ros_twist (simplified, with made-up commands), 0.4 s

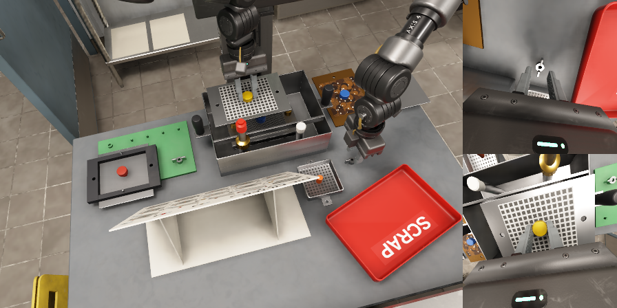R 404 -75 164, 24 1 -97, 6 -100 0, 28. L 583 188 48, 0 0 -100, 99 13 0, 32. Base. Camera 996 -152 865, -51 0 -86, 16 98 -9

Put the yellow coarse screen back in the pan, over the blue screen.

right_twist: {linear: {x: -0.011, y: 0.080, z: -0.121}, angular: {x: 0.00, y: 0.00, z: 0.00}}
right_gripper: {position: 0.000}
left_twist: {linear: {x: -0.001, y: 0.000, z: -0.001}, angular: {x: 0.00, y: 0.00, z: 0.00}}
left_gripper: {position: 0.032}
cmd_vel: {linear: {x: 0.000, y: 0.000}, angular: {z: 0.000}}
